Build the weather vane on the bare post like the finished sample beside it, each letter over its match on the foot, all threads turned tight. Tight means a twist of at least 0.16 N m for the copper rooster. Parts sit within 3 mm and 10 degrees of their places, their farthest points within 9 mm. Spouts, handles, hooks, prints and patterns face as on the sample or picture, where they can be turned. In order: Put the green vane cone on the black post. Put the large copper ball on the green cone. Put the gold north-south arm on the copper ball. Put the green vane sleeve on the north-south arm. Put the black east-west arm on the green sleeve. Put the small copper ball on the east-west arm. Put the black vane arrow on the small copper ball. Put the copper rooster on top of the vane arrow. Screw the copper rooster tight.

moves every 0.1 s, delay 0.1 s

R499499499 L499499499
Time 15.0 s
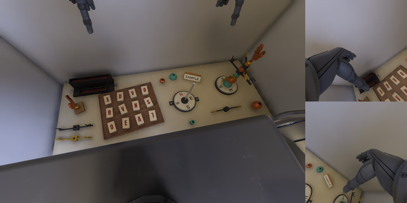C565 R557557351500600500482500598081t513490603i518589604m503590605r489590602l476588586e610506271 L459548331500600500518500402081t513510603i518411604m503410605r489410602l476412586e401494263

R499497499 L499498499
R499492499e499493501 L499493498e500494501
R500485498e500486501 L500486498e500486501
R500477498e500477501 L500477498e500478501
R500470498e499472500 L500470498e500473500
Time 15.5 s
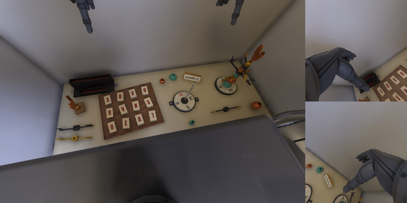C565 R556556351500600500482500598081t513490603i518589604m503590605r489590602l476588586e610506271 L458548331500600500518500402081t513510603i518411604m503410605r489410602l476412586e401494263

R499466498e499470500 L499466499e501471500
R499466499e498469500 L499466499e501471499
R499469499e499471501 L499469499e500472500
R500471499e499471501 L499471499e500472501
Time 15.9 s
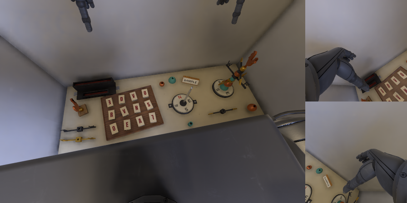C565 R556555351500600500482500598081t513490603i518589604m503590605r489590602l476588586e610506271 L459547331500600500518500402081t513510603i518411604m503410605r489410602l476412586e401494263

R500472498e500471501 L499472499e500472501
R500471498e500471501 L499471499e500472501
R499470498e499471501 L500470498e500471501
R499470498e499471501 L500471498e500472501
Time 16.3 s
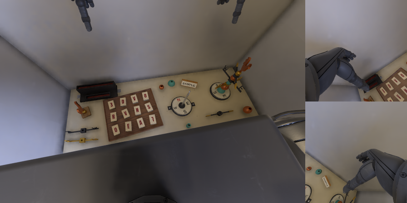C565 R557555351500600500482500598081t513490603i518589604m503590605r489590602l476588586e610506270 L458547331500600500518500402081t513510603i518411604m503410605r489410602l476412586e401494263

R499471499e499471501 L500471498e500472501
R499471499e499471501 L499471499e500472501
R499472499e499471501 L499471499e500472501
R499473499e500472501 L499473499e500472501
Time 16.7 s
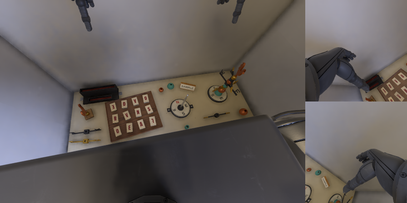C565 R557555351500600500482500598081t513490603i518589604m503590605r489590602l476588586e610506270 L459546331500600500518500402081t513510603i518411604m503410605r489410602l476412586e401494263

R500478498e500473502 L499478498e500473502
R500485498e500481502 L499486498e500481502
hold
hold
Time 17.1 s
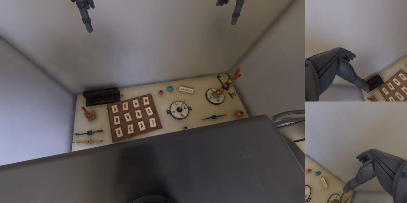C565 R557556351500600500482500598081t513490603i518589604m503590605r489590602l476588586e610506271 L459548331500600500518500402081t513510603i518411604m503410605r489410602l476412586e401494263

hold
hold
B500500497
B499501487
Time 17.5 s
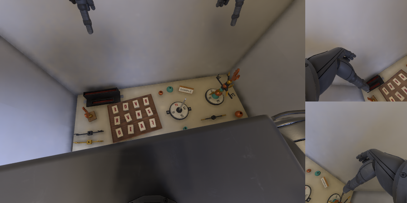C565 R557557351500600500482500598081t513490603i518589604m503590605r489590602l476588586e610506271 L458548331500600500518500402081t513510603i518411604m503410605r489410602l476412586e401494263

B498503474
B498505461
B497506450
B497507440
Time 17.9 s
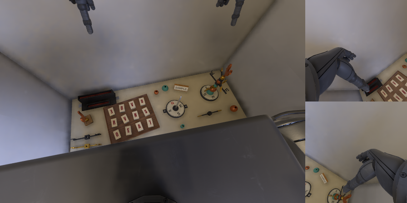C565 R557557351500600500482500598081t513490603i518589604m503590605r489590602l476588586e610506273 L458548331500600500518500402081t513510603i518411604m503410605r489410602l476412586e400494261

B496508433
B496508427
B495508422
B496509420
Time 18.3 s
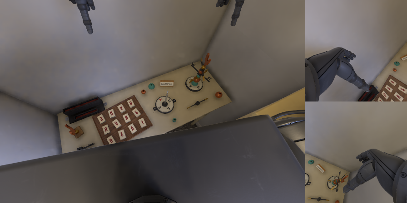C565 R557557351500600500482500598081t513490603i518589604m503590605r489590602l476588586e609506274 L459548331500600500518500402081t513510603i518411604m503410605r489410602l476412586e400494261

B496509422
B496509425
B496508430
B496507438
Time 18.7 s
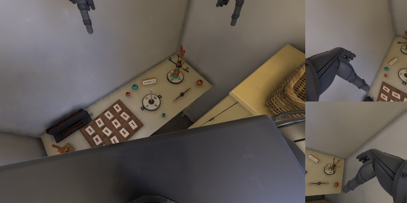C565 R557557351500600500482500598081t513490603i518589604m503590605r489590602l476588586e609506274 L458548331500600500518500402081t513510603i518411604m503410605r489410602l476412586e400494261

B497506447
B497505458
B498503470
B499502483
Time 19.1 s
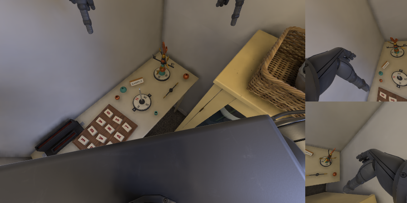C565 R557557351500600500482500598081t513490603i518589604m503590605r489590602l476588586e610506272 L458548331500600500518500402081t513510603i518411604m503410605r489410602l476412586e400494263

hold
hold
hold
hold
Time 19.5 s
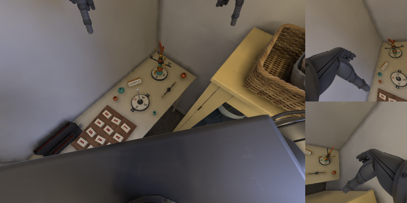C565 R557557351500600500482500598081t513490603i518589604m503590605r489590602l476588586e610506271 L458548331500600500518500402081t513510603i518411604m503410605r489410602l476412586e401494263

hold
hold
Li499500500m500504500r500501500
Li498500500m500524497r500515501l500505502
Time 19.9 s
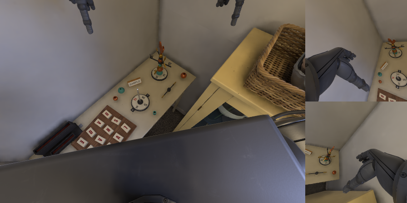C565 R557557351500600500482500598081t513490603i518589604m503590605r489590602l476588586e610506271 L458548331500600500518500402081t513510603i518411604m503411605r489410602l476412586e401494263

Li496500500m501545480r500540492l503528506
Li496500500m501545466r502553468l506550491
Lm501528462r502539454l506548467
Lm501510476l502528462
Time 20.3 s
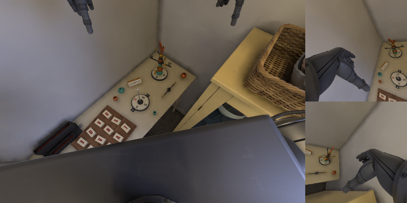C565 R557557351500600500482500598081t513490603i518589604m503590605r489590602l476588586e610506271 L458548331500600500518500402063t513510603i514411604m504459580r490460584l481452586e401494263

Ll501505473
Lm500500497l500499492
R499498498 L499501499t500498501i500502501r500500498l501499496
R496489495500501503500 L497509502500499498500t500493501i500508501m500500499
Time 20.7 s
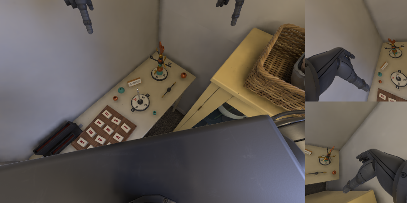C565 R557557351500600500482500598081t513490603i518589604m503590605r489590602l476588586e610506271 L458548331500600500518500402060t513511603i513412604m505463563r491467557l482468552e401494263

R492477491501502506500 L494521507501499496500t500489501i500512501
R486461485501504511500 L489537513502498493500t500488501i500512500l500500499
R482448481502505515500 L485550518502497491500i500509500
R478439478502506517500 L483559520503496489500i500504500e483532516
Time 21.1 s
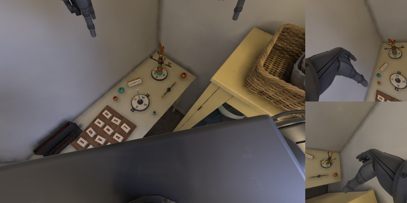C565 R554549348493600501485498599081t513490603i518589604m503590605r489590602l476588586e611506269 L457555334504600501520500402041t513499606i513426605m505463563r491467555l482467550e399497265

R477434476502506518500 L482565521503496488500t500496498i500503500e484535517
R477433475503506519500 L483567521504496487500t500502500i500504500
R477433474503506519500 L483568520504496487500t500490500i500515499m500500498r500499498l500500499e480552517
R477433474503506519500 L484569519504495487500t500498500i499500500m500500499r500499500l501500500e480558516
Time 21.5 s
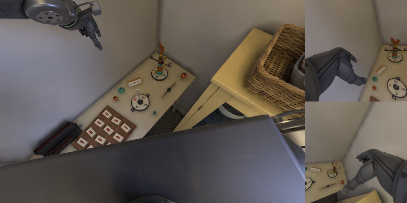C565 R546529342473596505492493599081t513490603i518589604m503590605r489590602l476588586e612504263 L452575341517598504524500403036t513496605i513431605m505463563r491467555l482467550e394508270

R476433474503506519500 L485570518504495487500t500492499i500504499e483558514
R476433475503506519500 L485571517504495487500t500501499i500492500m500500501r500500501
R476433475504506519500 L486571516504495488500
R477434475504506519500 L487571515505495488500
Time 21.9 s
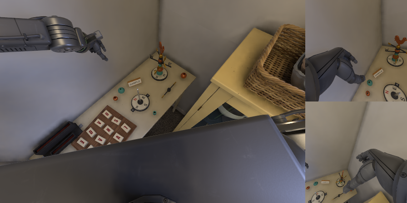C565 R539508335455589511501489599081t513490603i518589604m503590605r489590602l476588586e610500258 L448597348530595508529499404029t513490604i513433605m505463562r491466555l482467550e389525275

R478437476504506518500 L488572514505496488500e496558506
R481446479504505516500 L489573512504497491500
R485457482503504513500 L490572511
R490472488 L492572510e512550511
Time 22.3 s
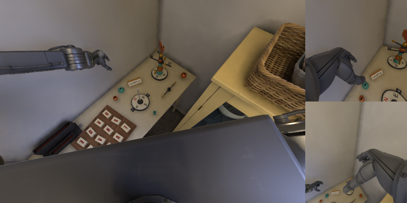C565 R531487328440578518510485598081t513490603i518589604m503590605r489590602l476588586e606494253 L445619353541590513532500405032t513492604i513430605m505463562r491466555l483467550e387542277

L494572509
R499494497501500502500 L495573508
L496573507
L496573505
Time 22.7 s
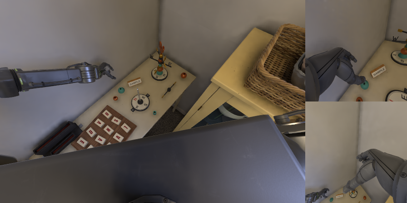C565 R530483326436575520512485598081t513490603i518589604m503590605r489590602l476588586e604493251 L443642356542590514532499405033t513492604i513430605m505463562r491466555l483467550e391558280

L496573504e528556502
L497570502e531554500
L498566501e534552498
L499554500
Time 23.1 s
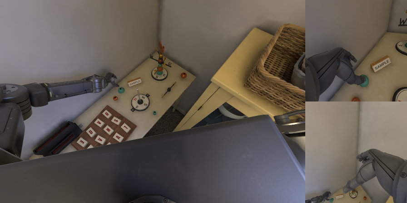C565 R530483326436574520512484598081t513490603i518589604m503590605r489590602l476588586e605493251 L442665358542590514532499405033t513492604i513430605m505463562r491466555l483467550e399576281

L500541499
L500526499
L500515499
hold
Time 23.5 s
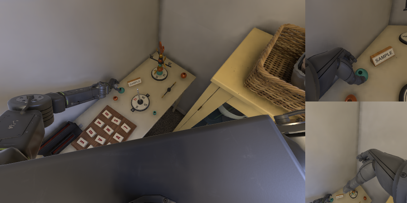C565 R530483326436574520512484598081t513490603i518589604m503590605r489590602l476588586e605493251 L442678358542590514532500405033t513492604i513430605m505463562r491466555l483467550e407588280

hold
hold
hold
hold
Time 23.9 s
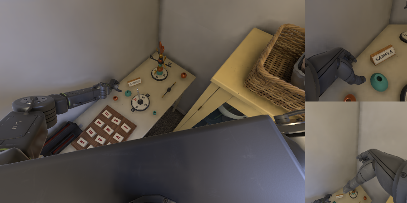C565 R530483326436574520512484598081t513490603i518589604m503590605r489590602l476588586e605493251 L442679358541590514533500405033t513492604i513430605m505463562r491466555l483467550e408589279

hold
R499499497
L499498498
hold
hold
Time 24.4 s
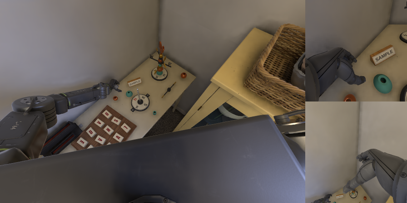C565 R529483326436574520512484598081t513490603i518589604m503590605r489590602l476588586e605493251 L442679358541590514533500406033t513492604i513430605m505463562r491466555l483467550e408589279

L500499499
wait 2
L508498495
L518496490
L530494484
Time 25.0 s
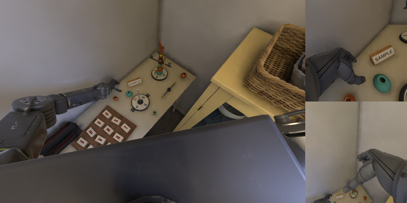C565 R529483326436574520512484598081t513490603i518589604m503590605r489590602l476588586e605493251 L443679357541590514533500406033t513492604i513430605m505463562r491466555l483467550e408589279

L537494481
L535498482e504504499
L527502486
L517504491
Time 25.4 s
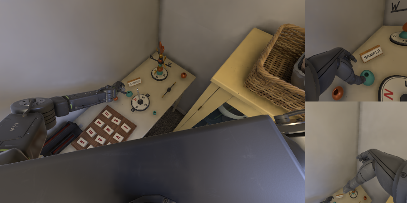C565 R529483326436574520512484598081t513490603i518589604m503590605r489590602l476588586e605493251 L453678352541590514533500406033t513492604i513430605m505463562r491466555l483467550e407590278

L509504495
L504502497
hold
hold
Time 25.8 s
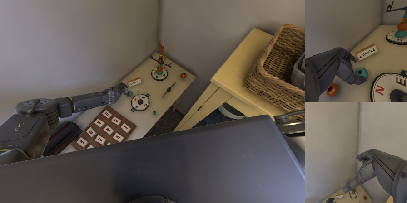C565 R529483326436574520512484598081t513490603i518589604m503590605r489590602l476588586e605493251 L457679350541590514533500406033t513492604i513430605m505463562r491466555l483467550e409592278

hold
L501507499
L501515500
L501522500
L500523500
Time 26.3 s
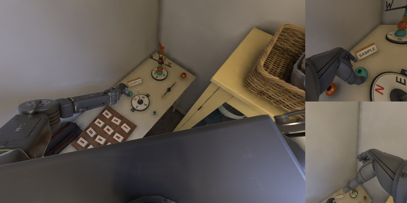C565 R529483326436574520512484598081t513490603i518589604m503590605r489590602l476588586e605493251 L457681350541590514533500405033t513492604i513430605m505463562r491466555l483467550e411593278

L500519499
L499513499t500496500i500503500
L500507499t500494500i500505500
L499505499i500505500
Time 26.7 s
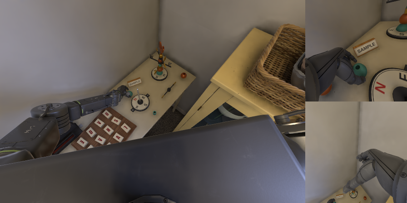C565 R529483326436574520512484598081t513490603i518589604m503590605r489590602l476588586e605493251 L457687351542590514533500405032t513491604i513430605m505463562r491466555l483467550e416598276

Lt500495500i500505500
Lt500501500i500505500
Lt500497500i500503500
Lt500490499i501509499m500500498r500500498l500500498
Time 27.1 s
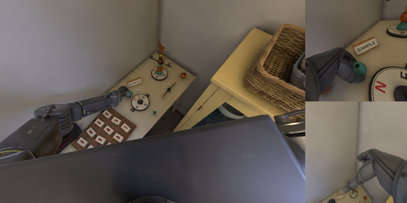C565 R529483326436574520512484598081t513490603i518589604m503590605r489590602l476588586e605493251 L457689351541590514533500406026t513488604i513435605m505463562r491466555l483467550e417599276

Lt500483497i501514497m500500497
Lt500483497i501515497r500500498
Lt500482497i501517497m500500497r500500498l501500498
Lr500500498
L499500498500498500500t501481496i503518496m500500497r500500498l501500498
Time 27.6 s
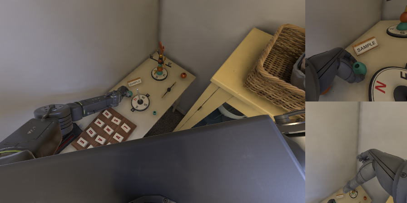C565 R529483326436574520512484598081t513490603i518589604m503590605r489590602l476588586e605493251 L457688351541590514533500406023t513486604i512436605m505463559r492466553l482467548e417599276

L497500494500490500500t501480496i503520496r500500498l500500498
L494500489500480500500i503520495m500500497r500500498e497506492
L493500485500473500500r500500498l500500498e497508489
R499499497 L491500482500469500500e500510488
